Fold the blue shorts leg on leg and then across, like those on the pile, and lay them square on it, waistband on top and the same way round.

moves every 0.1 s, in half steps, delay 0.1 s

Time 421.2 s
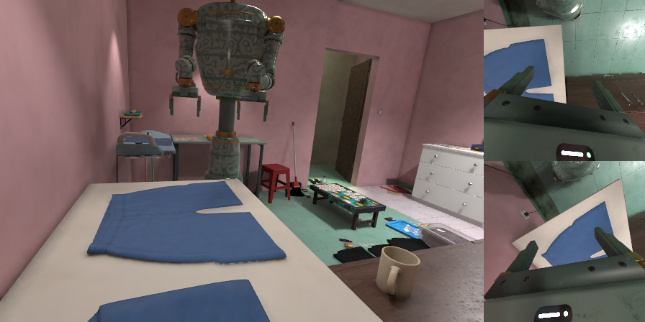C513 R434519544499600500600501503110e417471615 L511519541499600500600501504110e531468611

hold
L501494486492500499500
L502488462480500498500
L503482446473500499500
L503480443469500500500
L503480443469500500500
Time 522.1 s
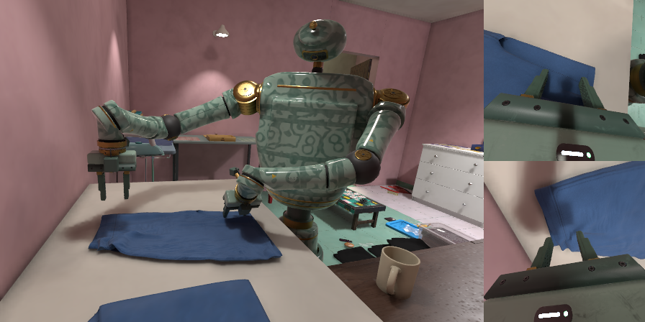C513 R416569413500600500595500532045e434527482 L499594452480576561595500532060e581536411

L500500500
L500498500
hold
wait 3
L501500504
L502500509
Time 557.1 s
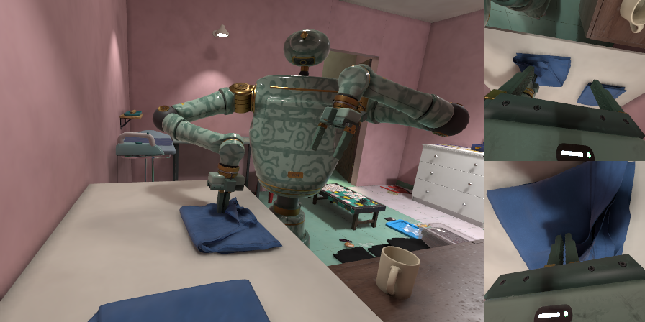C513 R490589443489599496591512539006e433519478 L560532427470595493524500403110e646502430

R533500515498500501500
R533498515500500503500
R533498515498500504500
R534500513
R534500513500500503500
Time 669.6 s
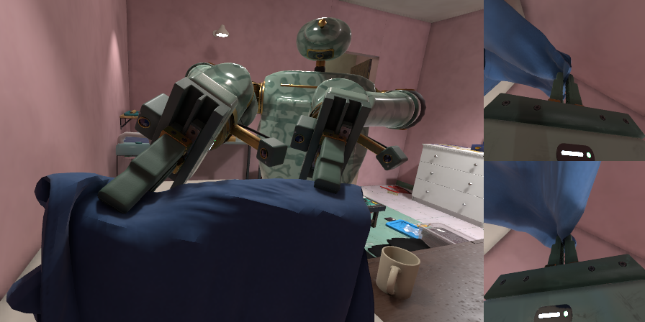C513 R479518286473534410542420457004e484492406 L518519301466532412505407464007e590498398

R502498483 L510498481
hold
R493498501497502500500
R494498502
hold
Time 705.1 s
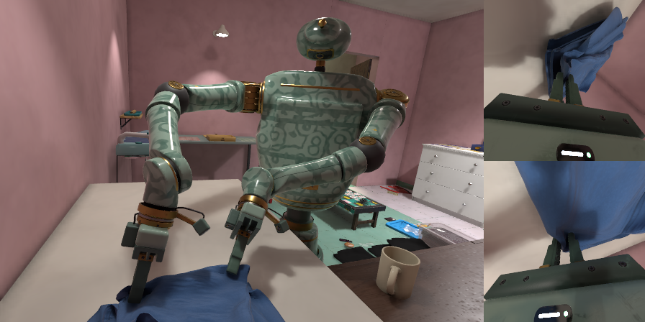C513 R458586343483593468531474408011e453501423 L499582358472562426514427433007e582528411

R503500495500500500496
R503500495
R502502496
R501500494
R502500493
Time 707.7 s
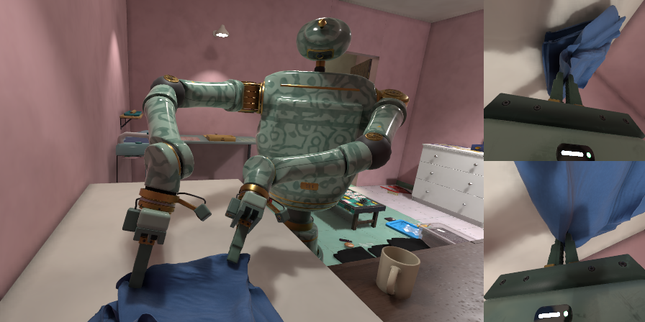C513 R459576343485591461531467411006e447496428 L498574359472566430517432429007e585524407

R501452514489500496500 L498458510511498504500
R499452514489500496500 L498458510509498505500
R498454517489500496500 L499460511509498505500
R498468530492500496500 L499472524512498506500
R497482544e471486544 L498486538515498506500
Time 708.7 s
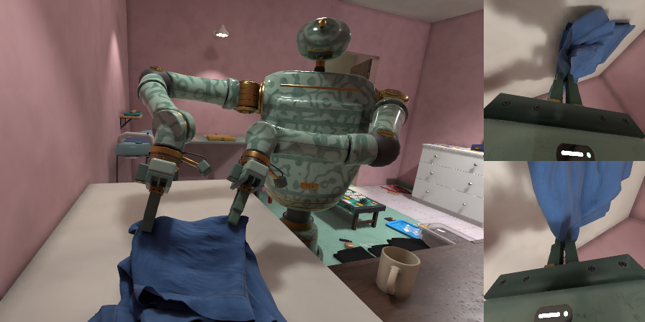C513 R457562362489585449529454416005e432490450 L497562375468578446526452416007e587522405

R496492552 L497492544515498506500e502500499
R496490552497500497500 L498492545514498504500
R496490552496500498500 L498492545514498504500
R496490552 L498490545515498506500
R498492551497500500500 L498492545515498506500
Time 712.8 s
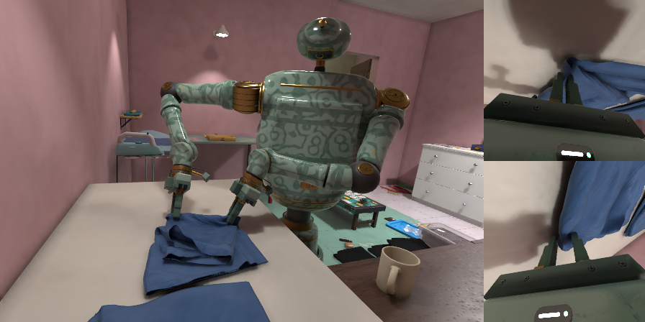C513 R453589431500583445542450424028e430495509 L495591433456588481532496405007e588546421

R499468521
R501466523500500500504
R502468522
R500468516502500499509
R504464489507504499500
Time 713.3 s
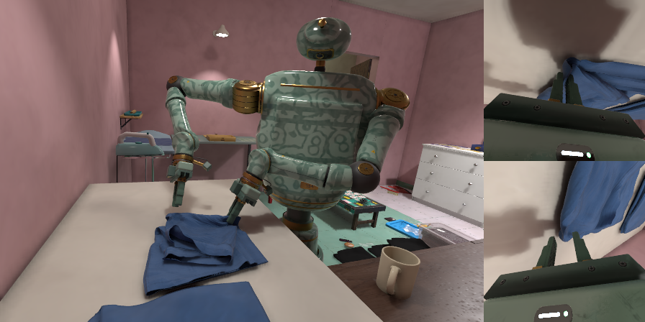C513 R453581436500584445542450424041e434487517 L495591433456588481532496405007e588546421

R510460461516508500510
R514460447520508499500
R515460446520508499509
R515458446518508500500
R517458448518508500510
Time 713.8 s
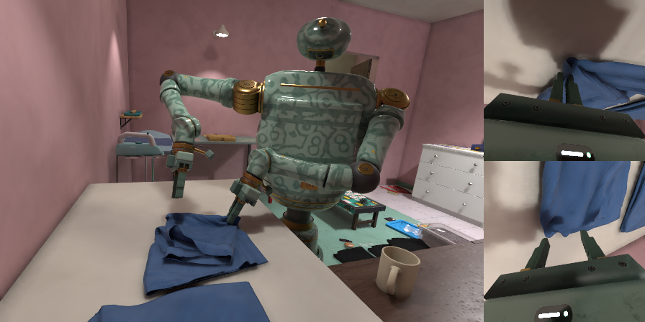C513 R456570424497592460536464414060e429487503 L495591433456588481532496405007e588546421

R514458447520508499500
R515460449520508499508
R522466454517504499500
R530472460516500497508
R534476462516500497500
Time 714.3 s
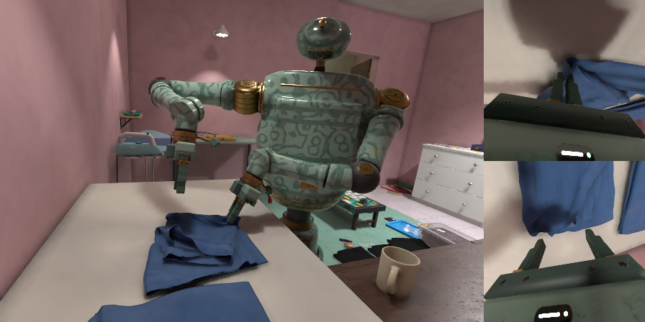C513 R462560411497597476531478407086e425496484 L495591433456588481532496405007e588546421

R534478462514500499508
R532476461514498499500
R532476463516498497508
R532476463516500497500
R532478463514500499508
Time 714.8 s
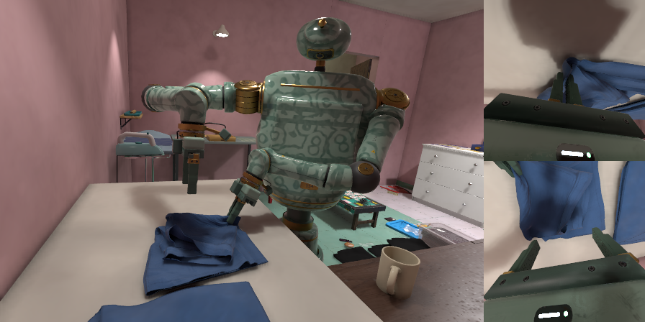C513 R470554401499600491531492405102e428502464 L495591433456588481532496405007e588546421

R532478461514498499500
R531478465514498499500
R519486479
R508494494503500500500
hold
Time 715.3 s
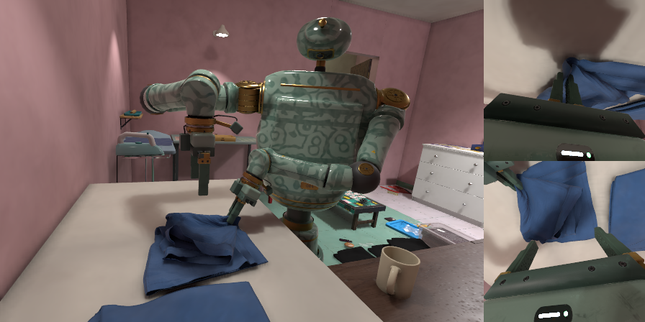C513 R477550394500600501532501405110e433502450 L495591433456588482532496405007e588546421

R498500501
L502502499
R503500497 L503502497 B500500499
R506498492500498500500 L505502493 B499500497
R510498487 L507502487502498499500 B497499494
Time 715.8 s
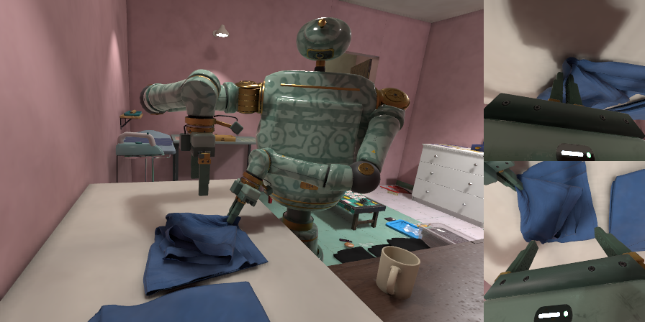C513 R477550393500600501532501405110e433502450 L495591433456588482532496405007e588546421

R513500481500496500500 L510502481502496499500 B496498491
R517500476499494498500 L512502477500494500500 B495498489
R520500471500494500500 L514502473500494500500 B494498486
R526498466498494501500 L517502468500492500500 B492498484
R529498463498494501500 L519502464500492500500 B491498482
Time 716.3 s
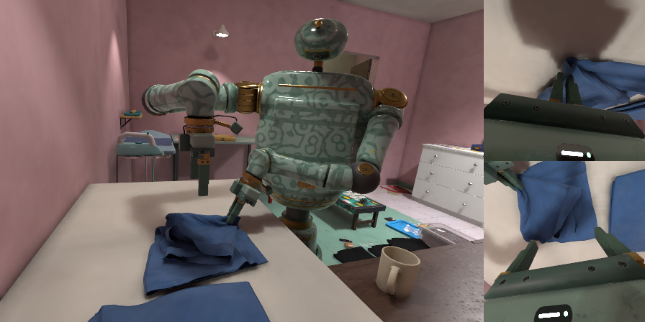C513 R476550393500600501532501405110e435503451 L495591433456588482532496405007e588546421

R530500460500492500500 L521502462500492500500e520494481 B491498481
R531500456500492500500 L523502458502492499500 B491497479
R535500451499492498500 L523502455502490499500 B490497478
R536498452497490500500 L525500454500490500500 B490497477
R537498454498490501500 L526500456500490500500 B489497477
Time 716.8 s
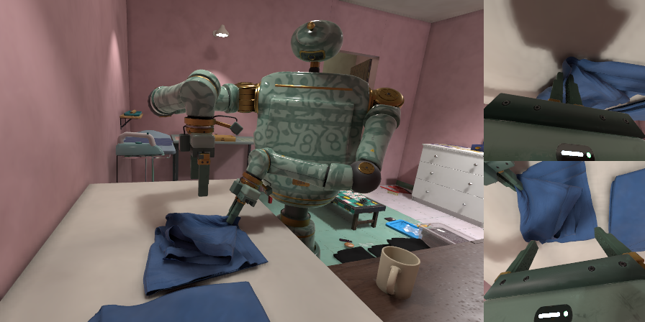C513 R476550393500600500532500405110e439504454 L495591433456588482532496405007e588545419

R538498451500490500500 L525502454500490500500 B489497477
R536500450500490500500 L525502454500490500500 B489497477
R535500451498492501500 L524500457500490500500 B490497477
R535500454497492500500 L523500458500490500500 B490497478
R531498456499492498500 L523502458502492499500 B491497479
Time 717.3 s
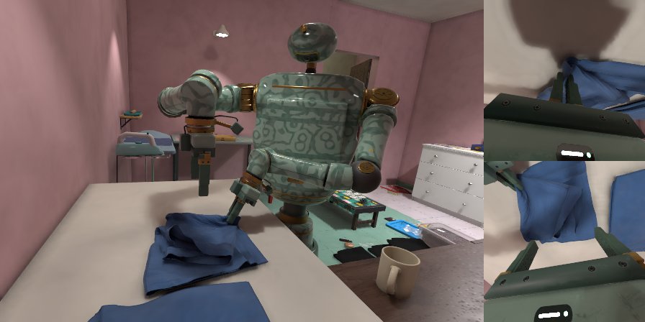C513 R476550393500600501532501405110e445504457 L495592433456588482532496405007e587544419

R530498460500492500500 L521500462502492499500 B491498481
R527498463498492501500 L518500465500492500500 B492498483
R526500469498494501500 L516500469500494500500 B493498484
R521500472500496500500 L514500473500494500500 B494498486
R517500476500496500500 L511500478 B495498489
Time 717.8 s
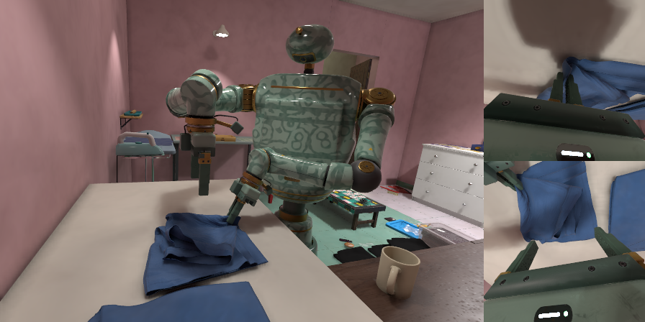C513 R476550394500600501532501405110e452504460 L495592433457588482532496405007e587544418

R513498481497496500500 L509500482500496500500 B496499492
R510498490 L507500489 B497500494
R505500496 L503500495
R502500499
hold
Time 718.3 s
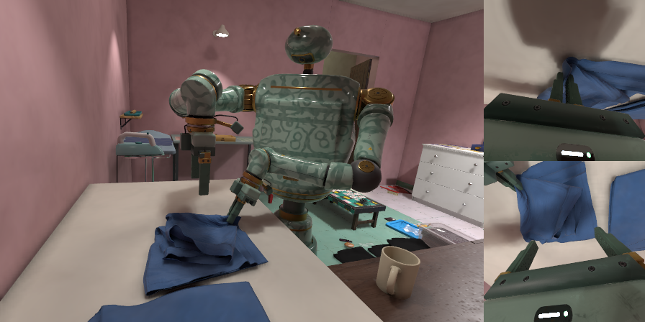C513 R477550394500600500532500405110e453504461 L495591433457588482532496405007e587544418

hold
hold
R491498505501500494500 L500498503500500500503
R482498507502500490500 L498498504500500500512
R478500508501500489500 L499498506
R478500508501500489500 L499496506500500500509
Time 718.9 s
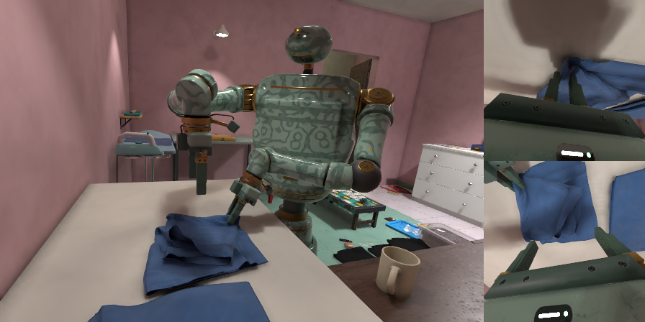C513 R474550394505600501532499405110e451505463 L495591433457588482532496405019e587544419

R478500508504500489500 L499496506
R478498508504500489500 L499492506
R479498509501500489500 L507482505
R479498509501500489500 L513468507500500500503
R478498508504500489500 L518462509
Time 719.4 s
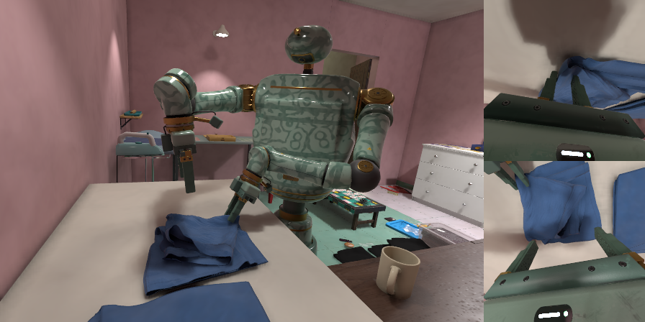C513 R468550396515599503532498405110e449505466 L496588434457588482532496405031e587543418

R479498506504500489500 L519462508
R479500506501500489500 L519462508
R479500509501498489500 L517464502500500500506
R478500511501500489500 L507474477502506499500
R478498508502500490500 L499482444505510496505
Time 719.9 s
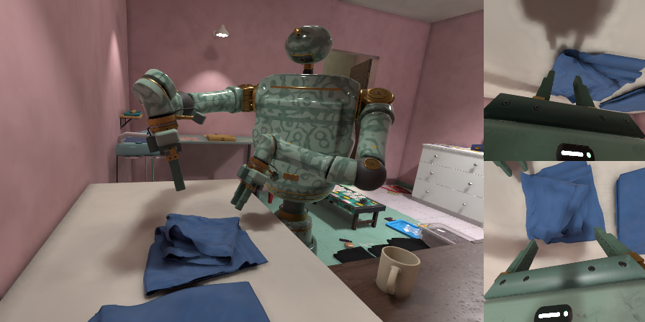C513 R462550398526596505532496405110e447506467 L500579436456588482531496405037e590540414

R479500506504500489500 L493486428506512498500
R479500506503500487500 L493488428506514498504
R479498509501500489500 L493488431506514498500
R479498509502500490500 L493486431506512498505
R478498508504500489500 L493486428506512498500
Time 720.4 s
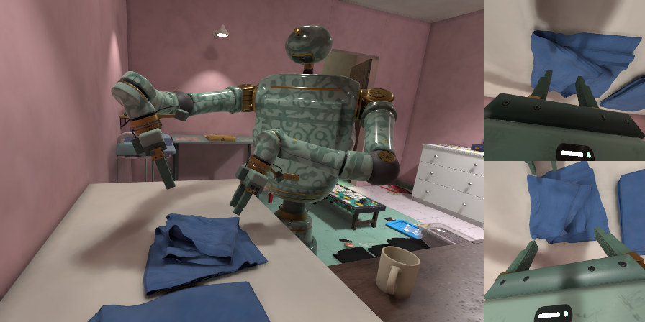C513 R456550400536593507532495405110e447505467 L498575417457590492519500402051e593534408

R481498505504500489500 L493486428506512498505
R488498504 L493486428506514498500
R495500504 L492490434506514498500
L491504445503512497500
L489518458503510497500
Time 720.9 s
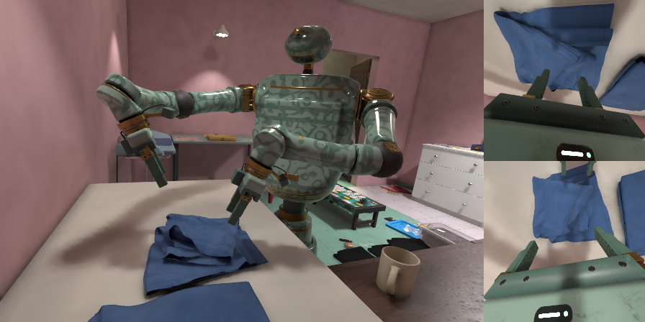C513 R453550401541591509532495405110e448505466 L496573398459591502508506400056e589528407

L485524463505508496500
L487526462505508496500
L488526463503510497500
L489524468503508497500
L492514481502504499500
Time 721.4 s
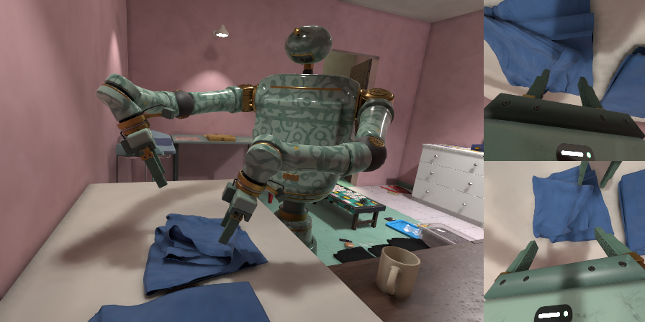C513 R453550401541591509532495405110e448505466 L492580387463592510499510401056e578525411

L498504494
hold
hold
L501510502
L501520502
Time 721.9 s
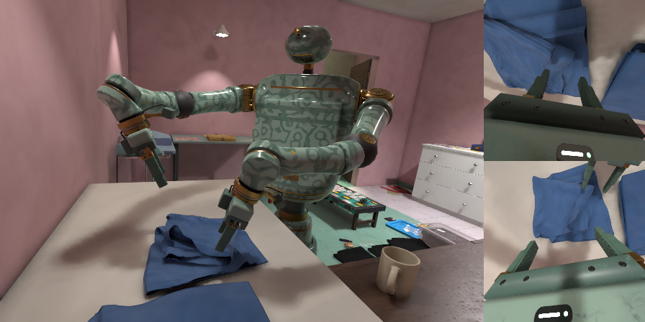C513 R453550401541591509532495405110e448505466 L492581385463592511498511401056e577525411

L500526503
L500526500
L500524500
L501524502
L501524502
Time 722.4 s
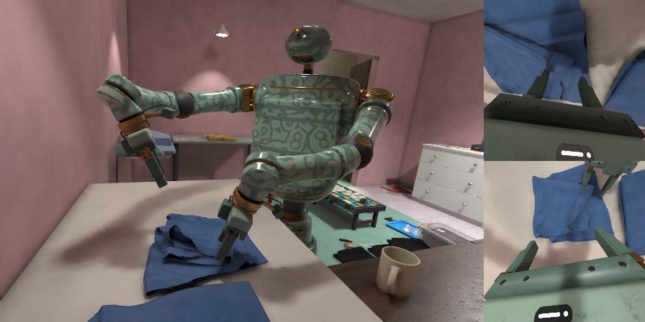C513 R453550401541591509532495405110e448505466 L491588385463592511498511401056e575528414

L501524502498500501500
hold
L501504502
hold
hold
L498502501
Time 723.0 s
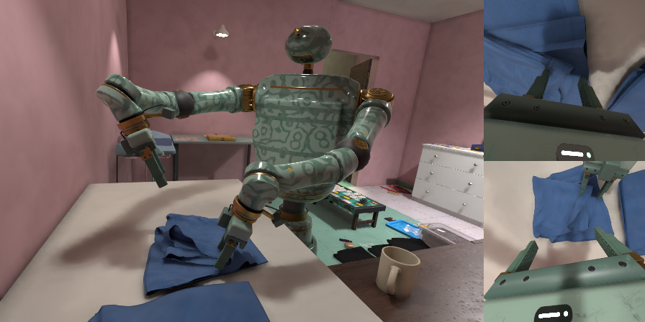C513 R453550401541591509532495405110e448505466 L492592386462592510498510401056e575529415

L498506501
hold
L503500500500500500492
L501498502
L501500504500500500495
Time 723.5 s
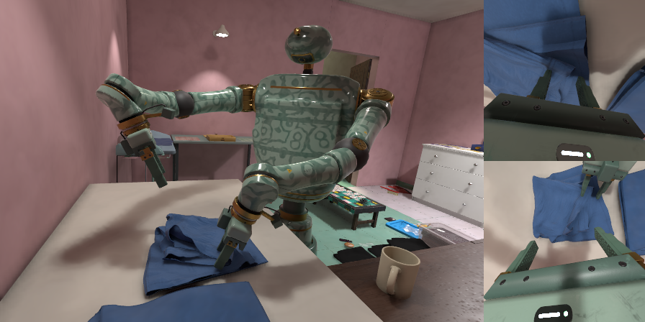C513 R453550401541591509532495405110e448505466 L491593386462592510498510401048e574529415

L501500507
L502500506500500500496
L501500507
L501500507500500500492
hold
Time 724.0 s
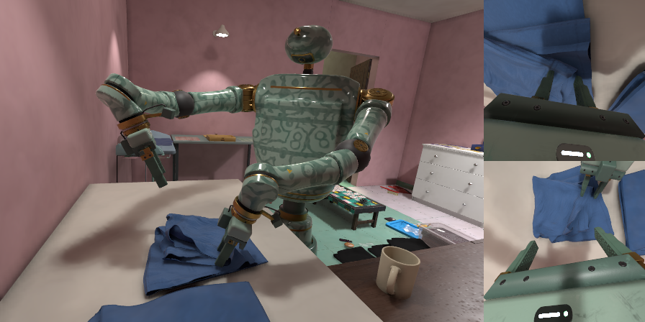C513 R453550401541591509532495405110e448505466 L492593387462592510498510401031e575530415

L501498504500500500496
L501500507
L501500507500500500493
L501500507
L502500506500500500495
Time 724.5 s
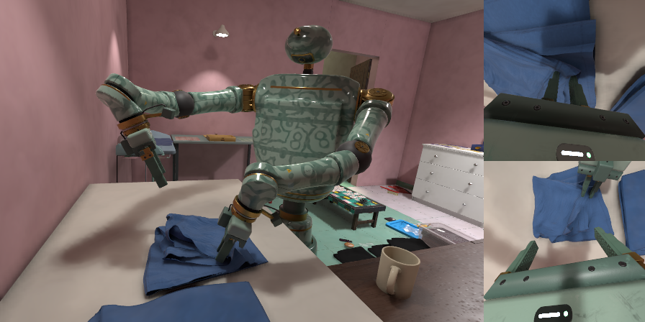C513 R453550401541591509532495405110e448505466 L492593389462592511498510401020e576531415

L502500506
L499500506500500500494
L499500506
L501500507500500500497
L501500507
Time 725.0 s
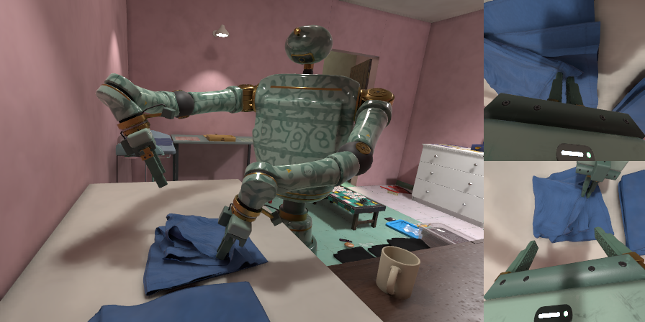C513 R453550401541591509532495405110e448505466 L492593390462592511498510401004e577532415

L502500506
L501500507
L501500507
hold
hold
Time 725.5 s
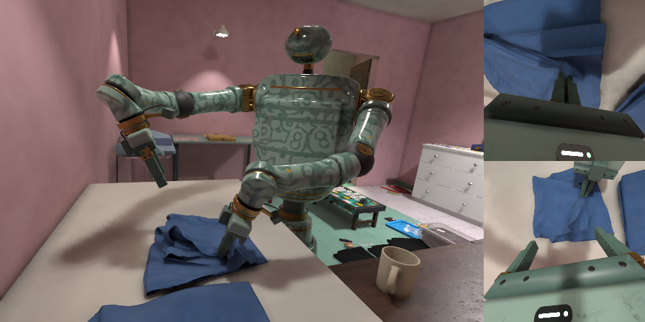C513 R453550401541591509532495405110e448505466 L492593392462592511498510401004e578532415

hold
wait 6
L504488505500498500500
L506474508499496498500
L509470508499494498500
L508468509500494500500
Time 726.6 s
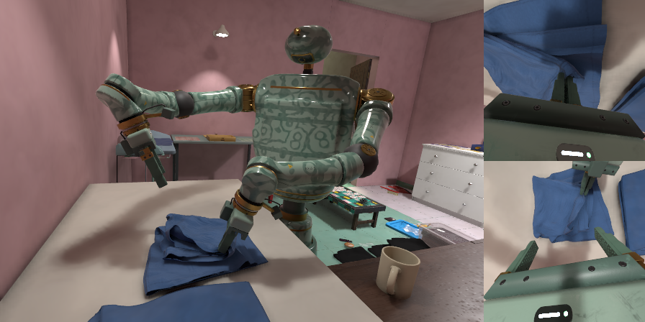C513 R453550401541591509532495405110e448505466 L493589393463592509500510400003e581532413

L508470509500494500500
L505468509500496500500
L508470509500496500500e514486486
L506468511500494500500e514486486
L506468508500494500500
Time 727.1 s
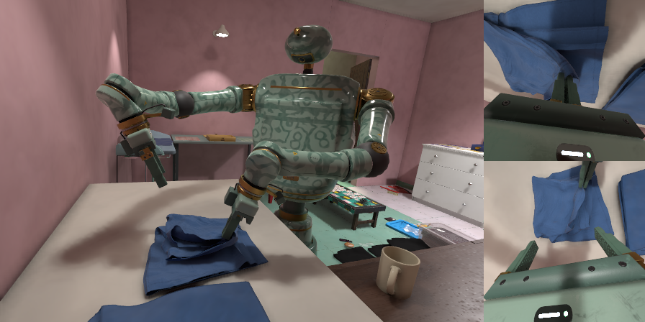C513 R453550401541591509532495405110e448505466 L494581395462592507506510401003e586530409

L506472508500496500500
L505482506500496500500
hold
hold
L500498500
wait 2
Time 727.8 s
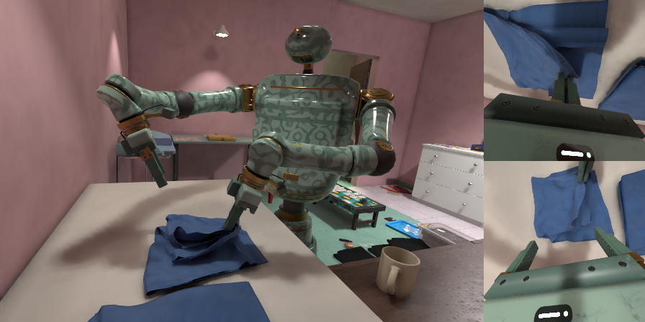C513 R453550401541591509532495405110e448505466 L495577396462592506508510401003e587529408

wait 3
L502488512500498500500
L504476520500496500500
L503470523500494500500
L503470523500494500500
L503472523502494499500
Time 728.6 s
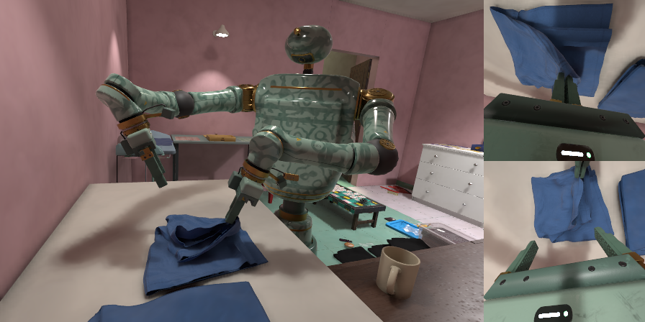C513 R453550401541591509532495405110e448505466 L496573400462592505511510401003e589527406

L503472523503494500500
L503472523500494500500
L502470524500494500500
L502472524500494500500
L503472523500494500500
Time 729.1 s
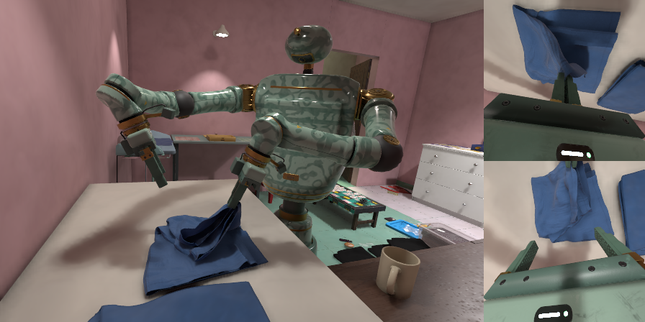C513 R453550401541591509532495405110e448505466 L496565406462592503517510402003e589524405

L503470523500494500500
L503470523500494500500
L502474524500494500500
L502478524500494500500
L502480527500494500500
